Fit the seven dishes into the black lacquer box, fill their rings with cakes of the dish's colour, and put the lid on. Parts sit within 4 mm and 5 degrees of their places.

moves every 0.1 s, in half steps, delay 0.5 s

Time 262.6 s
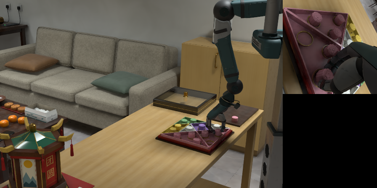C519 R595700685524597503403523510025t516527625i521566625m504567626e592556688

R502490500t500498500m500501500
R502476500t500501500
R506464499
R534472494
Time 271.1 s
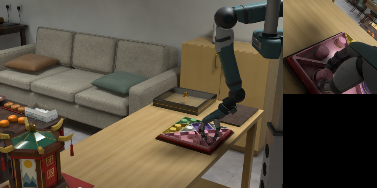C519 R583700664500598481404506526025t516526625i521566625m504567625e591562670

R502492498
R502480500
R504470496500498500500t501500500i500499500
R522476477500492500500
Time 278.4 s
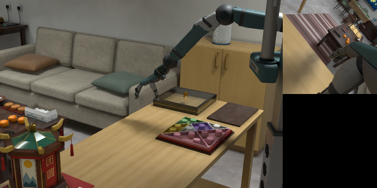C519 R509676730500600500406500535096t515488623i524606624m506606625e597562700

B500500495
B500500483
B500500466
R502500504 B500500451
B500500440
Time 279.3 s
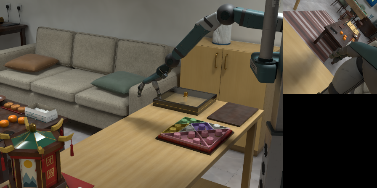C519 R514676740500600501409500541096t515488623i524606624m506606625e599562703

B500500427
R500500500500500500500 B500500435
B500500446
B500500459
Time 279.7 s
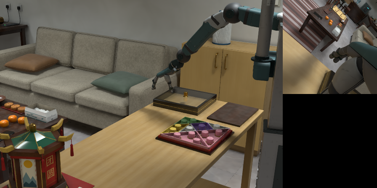C519 R534676770500600501419500558096t515488623i524606624m506606625e610562717

R500500498 B500500474
B500500489
R498498498
hold
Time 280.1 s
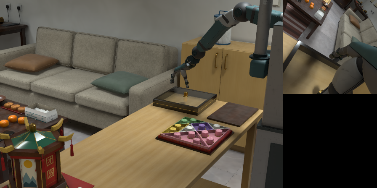C519 R560676796500600500432500573096t515488623i524606624m506606625e624562729

hold
hold
hold
R498514498t500508501i500494501m500496500
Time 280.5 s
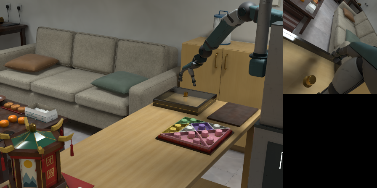C519 R570676803500600500437500578096t515488623i524606624m506606625e631562733

R496528496t500517501i500484501m500488500
R496538496i500485501
R498534498t500513500i500488500m500488500
R500522500t500513500i500488500m500488500
R500508500t500515500i500488500m500488500
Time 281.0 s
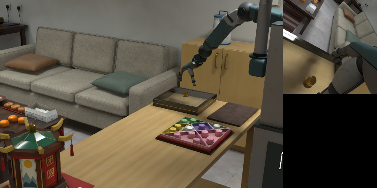C519 R569676803500600500437500578096t515488623i524606624m506606625e630562733

Rt500514500i500488500m500488500
Ri500490500m500488500
Rt500502500i500495500m500489500
Rt500501500i500496500m500495500
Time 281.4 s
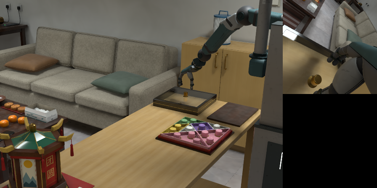C519 R569682802500600500437500577072t515505624i524590625m506594625e630568733

R502500502
Rt501509498i500494499m500497498
Rt500502500i500498500m500497500
Rt501508499i500495499m500494499
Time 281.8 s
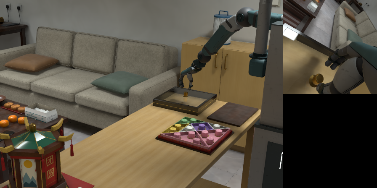C519 R568683802500600500437500577041t515521624i524575625m506579626e630569733

Rt500497501i500503500m500500501
hold
R500506500t499495501
R500518500
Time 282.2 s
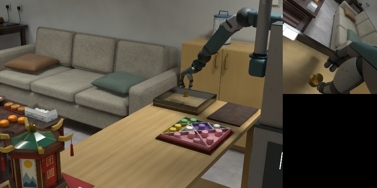C519 R569684803500600500437500577034t515523624i524571625m506573625e630569734

R500530498500502500500
R500536500
R500536500
R500532500500500500500
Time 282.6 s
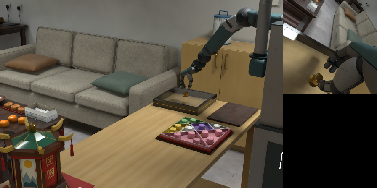C519 R569684803500600500437500577030t516525624i524570625m506570625e630569734

R500522498
R502512498
hold
hold
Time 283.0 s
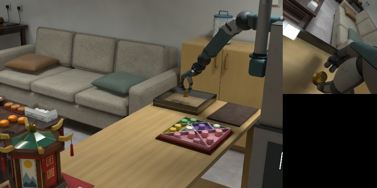C519 R569689803500600500437500578034t515522625i524572625m506571625e629574734

hold
Rt500507500i500489501m500489500
hold
Ri500492500m500494500
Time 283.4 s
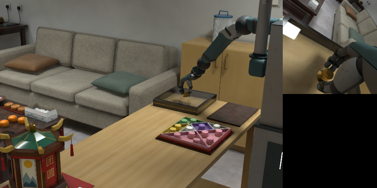C519 R569694802500600500437500578034t515522625i524572625m506571625e629579734

R500500500t500505500m500500499
Rt500501499i500497499m500498499
Rt501510497i499492498m500493498
Rt502518494i498488496m500489496
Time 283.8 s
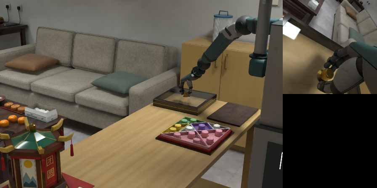C519 R569694802500600500437500578026t515525625i524567626m506566626e629579734

Rt502519494
R500490500i498490497
R500474500t501518495
R504456498t502518494
R509440491t502520493m499491496
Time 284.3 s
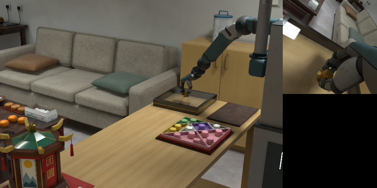C519 R569694803500600500437500578017t515529624i524561626m506561625e629579734

R523436475i498489496m499490496
R541444457500502500500
R558460441t502518494i498489496m500491496
R566474430
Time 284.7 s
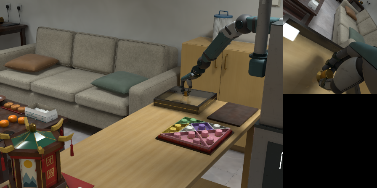C519 R569691803500600500437500578016t515530624i524560626m507561625e629578734

R570486425t502517495i498490497
R572496423498502500500i498491497
R570500423
R570504423498502500500t501516495m499492497
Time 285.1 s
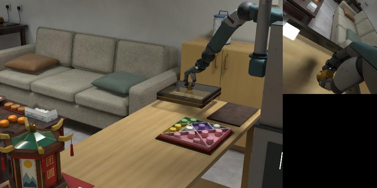C519 R575680796499600500438499578016t515530624i524560626m506561625e631562733

R570504423
R570506423500502498500t501515495i499492497
R566504426
R562504430
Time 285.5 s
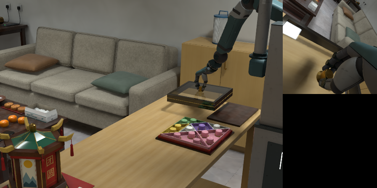C519 R589678782499600500439499579016t515530624i524560626m507561625e634548731

R552504442498502500500
R539504455t502518495i498491497m500492496
R525500473m500491496
Rt502519494
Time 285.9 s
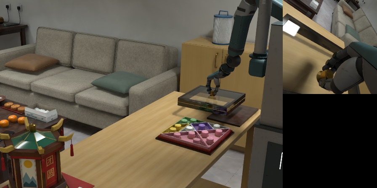C519 R603680766499600500440499580016t515530624i524560626m506561625e636542729

R502498498500500500500t502518494
Rt501517495m500492496
hold
Rt501516495i498492497 B497500500
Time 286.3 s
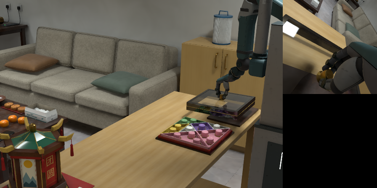C519 R613681755500600500441500581016t515530624i524560625m506561625e637540729

B490500500
B478500500
Rt502516495 B465500500
B454500500
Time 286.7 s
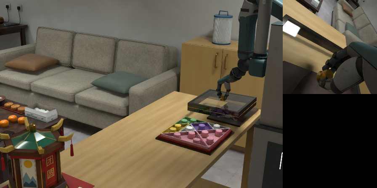C519 R614681755500600500441500581016t515530624i524560625m506561625e637540729

B446500499
B439500499
Rt502517495m499491496 B434500500
B430500500
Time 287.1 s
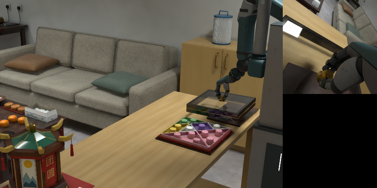C519 R611681750499600500441500581016t515530624i524560625m507561625e635540726

B430500500
B432500500
B436500500
B442500500
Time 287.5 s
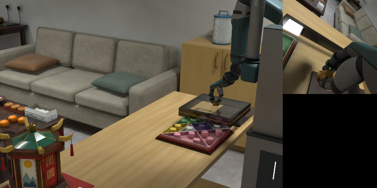C519 R598681731500600500441500581016t515530624i524560625m507561625e623540708

B450500500
B460500500
B470500500
B483500500
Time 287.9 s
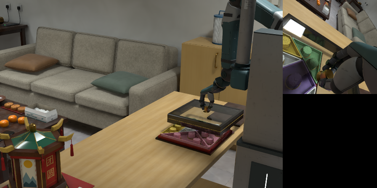C519 R582681707500600500441500581016t515530624i524560625m506561625e608540685

hold
hold
hold
hold
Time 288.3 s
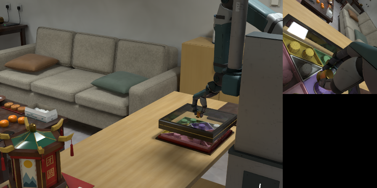C519 R571681691500600500441500581016t515530624i524560625m506561625e596540667

hold
Rt501517495
hold
hold
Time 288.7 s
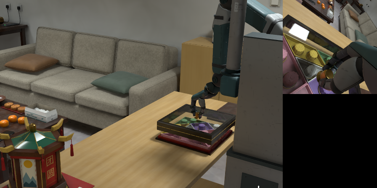C519 R570681689500600500441500581016t515530624i524560625m506561625e593540664

hold
R498498498
R498500496502498500500
R495504495
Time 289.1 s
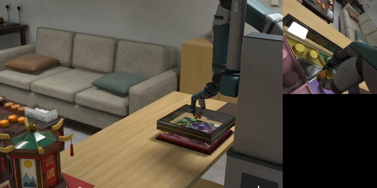C519 R570681689500600500441500581016t515530624i524560625m506561625e593540664

R495508495502498500500
R496516496
R498522498
R500522500
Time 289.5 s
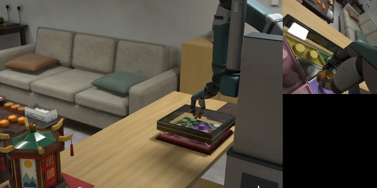C519 R570681689500600500441500581016t515530624i524560625m506561625e593540664

R500518500500500500500
R502510500
hold
hold
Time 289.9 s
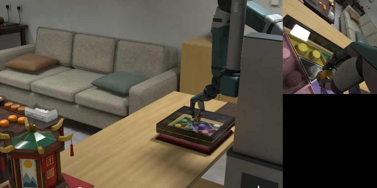C519 R569684688499600501439499580016t515530624i524560625m506561625e592543664

R500496498
hold
hold
hold
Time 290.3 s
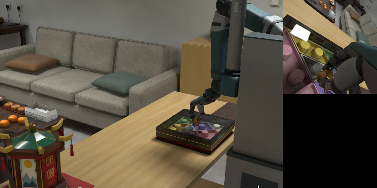C519 R569688688499600501439499580016t515530624i524560625m506561625e591547665

hold
hold
R500498500
R500500500500502502500
R500506500t500517494i499492498m500491495
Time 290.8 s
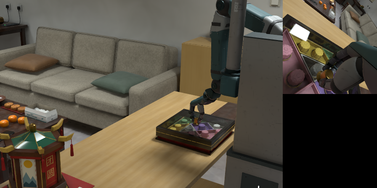C519 R569688688499600501439499580016t515530624i524560625m506561625e591547665

R500510500
R502514500
R502514500
R500508500t500518495m500490496
Rt501518494
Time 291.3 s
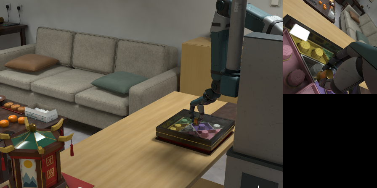C519 R569688688499600501440498580016t515530624i524560625m506561625e591547665

hold
hold
Rt500517495
R500500500t500513497i499494499m499493497
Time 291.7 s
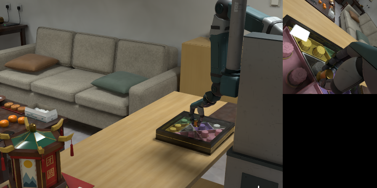C519 R569691688498600501440498580016t515530624i524560626m506561625e590551666

Rt500504499i500498499m500498499
Rt500499500i500501500m500501500
Rt500497500i500504500m500504500
Rt500496500i500505500m500505500
Rt500485500i499518500m500517500
Rt500488500i500515500m500514500
Rt500493500i499510499
Ri500502499
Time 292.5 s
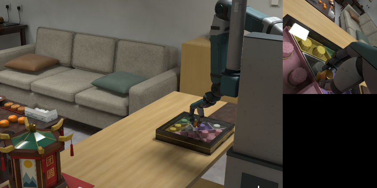C519 R569692688498600501440498580019t515528624i524561626m506562625e590551666

hold
R502496498
R502480500
R500460500
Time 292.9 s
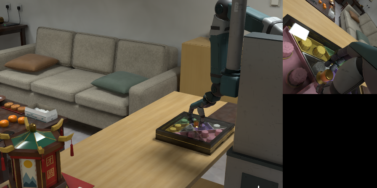C519 R569692688498600501440498580046t515516625i524577626m506576625e590551666

R502436498
R507418491
R516410480
R523414471
R523432471
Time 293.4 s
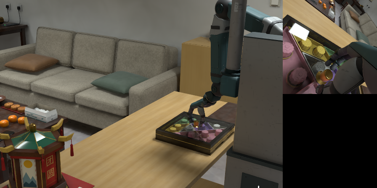C519 R569690688499600501440498580047t515516625i524577625m506578625e590550666

R519454476
R512476484
hold
hold
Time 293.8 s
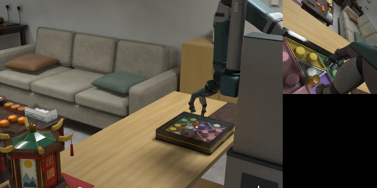C519 R570675686498600501440498580047t515516625i524577625m506578625e594535661

hold
hold
hold
hold
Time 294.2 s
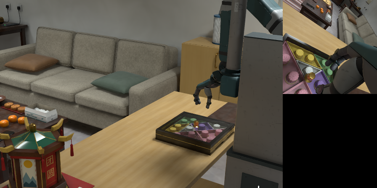C519 R574664681498600501440498580047t515516625i524577625m506578625e599524655

hold
hold
hold
hold
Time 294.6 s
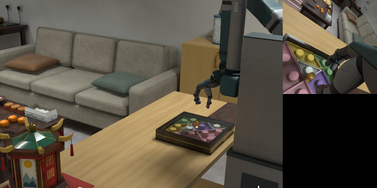C519 R574664681499600501440498580047t515516625i524577625m506578625e599524655

hold
hold
hold
hold
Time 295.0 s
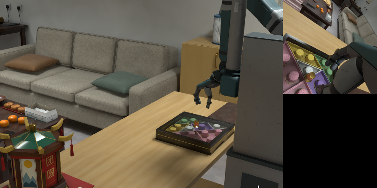C519 R574664681499600501440498580047t515516625i524577625m506578625e599524655

done
